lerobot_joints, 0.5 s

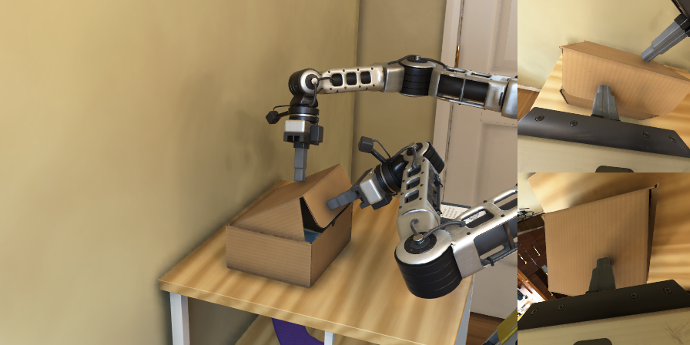R joints 96 21 -94 60 -67 79 47, 565 -75 173, -2 35 -94, -18 -92 -34, 0. L joints 61 27 -75 125 14 -91 72, 475 29 157, 82 -15 -55, -19 -98 0, 0. Torso joints 358. Base. Camera 337 1217 652, 23 -91 -34, -97 -24 0
{"right_j1.pos": 96.2, "right_j2.pos": 21.5, "right_j3.pos": -94.4, "right_j4.pos": 60.4, "right_j5.pos": -67.1, "right_j6.pos": 79.3, "right_j7.pos": 47.4, "right_grip.pos": 0, "left_j1.pos": 61.0, "left_j2.pos": 27.2, "left_j3.pos": -74.5, "left_j4.pos": 124.7, "left_j5.pos": 13.9, "left_j6.pos": -90.8, "left_j7.pos": 71.9, "left_grip.pos": 0, "t1.pos": 357.9, "forward.pos": 0.0, "left.pos": 0.0, "turn_left.pos": 0.0}

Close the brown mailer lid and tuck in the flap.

{"right_j1.pos": 96.1, "right_j2.pos": 21.6, "right_j3.pos": -94.4, "right_j4.pos": 60.8, "right_j5.pos": -67.1, "right_j6.pos": 79.1, "right_j7.pos": 47.6, "right_grip.pos": 0, "left_j1.pos": 58.4, "left_j2.pos": 27.6, "left_j3.pos": -78.2, "left_j4.pos": 123.9, "left_j5.pos": 1.6, "left_j6.pos": -86.4, "left_j7.pos": 74.8, "left_grip.pos": 0, "t1.pos": 357.8, "forward.pos": 0.1, "left.pos": 0.0, "turn_left.pos": 0.0}
